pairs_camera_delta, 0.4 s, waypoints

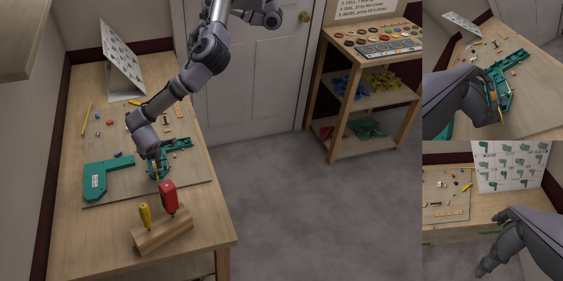R -47 -455 1664, 28 94 18, -89 19 41, 96, tips 15 -12 123, 26 105 124, 5 106 125, -16 106 122, -40 102 103. L -196 81 1246, 13 75 65, 35 57 -74, 12, tips 16 -28 108, 23 -65 110, 5 -44 74, -11 -40 66, -27 -37 60. Base. Camera 1846, -4 -73 -68

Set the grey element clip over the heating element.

R: position x=+0 y=+0 z=+0 | L: position x=+2 y=+42 z=+39 rotation rx=+2.7 ry=-2.3 rz=+5.3 grip=+1 thumb thumb_x=+0 thumb_y=+0 thumb_z=+0 index index_x=+0 index_y=-1 index_z=+0 middle middle_x=+0 middle_y=+0 middle_z=+0 ring ring_x=+0 ring_y=+0 ring_z=+0 little little_x=+0 little_y=+0 little_z=+0 | base forward=+0 left=+0 turn_left=+0.0
